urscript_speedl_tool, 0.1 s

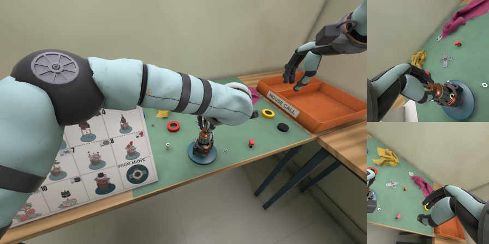R 266 179 331, 0 100 0, 3 0 100, 22, tips 12 22 104, 20 57 105, 5 57 105. L 82 371 357, -1 100 -1, 37 0 -93, 14, tips 12 -26 104, 20 -52 105, 4 -54 105. Base. Camera 507, 1 69 73, 100 -2 0

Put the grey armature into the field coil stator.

speedl(in_tool([0.000, 0.000, 0.000, 0.00, 0.00, 0.00]), a=5) # right
rq_move(185) # right
set_thumb([0.000, 0.000, 0.000]) # right
set_index([0.000, 0.000, 0.000]) # right
set_middle([0.000, 0.000, 0.000]) # right
speedl(in_tool([0.001, -0.002, 0.024, 0.04, 0.01, 0.00]), a=5) # left
rq_move(255) # left
set_thumb([0.000, 0.000, 0.000]) # left
set_index([0.000, 0.000, 0.000]) # left
set_middle([0.000, 0.000, 0.000]) # left
set_base([0.000, 0.000, 0.00])
